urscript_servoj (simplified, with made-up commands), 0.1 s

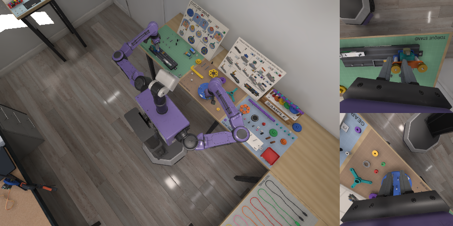R joints 96 35 92 114 -45 -114 56, 410 -64 138, 0 0 -100, -88 48 0, 21. L joints 124 101 63 97 -55 -119 29, 384 582 95, 0 -1 -100, 14 99 -1, 28. Torso joints 700. Base. Camera -98 -330 1374, 16 27 -95, 80 -60 -4
right: servoj([1.6834, 0.6108, 1.6050, 1.9958, -0.7893, -1.9848, 0.9705])
right: rq_move(198)
left: servoj([2.1586, 1.7616, 1.0958, 1.6898, -0.9539, -2.0767, 0.5118])
left: rq_move(180)
set_torso([0.700])
set_base([0.000, 0.000, 0.0000])

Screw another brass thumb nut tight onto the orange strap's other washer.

right: servoj([1.6825, 0.6116, 1.6052, 1.9949, -0.7900, -1.9847, 0.9688])
left: servoj([2.1467, 1.6296, 1.0462, 1.5861, -0.9438, -1.9851, 0.4761])
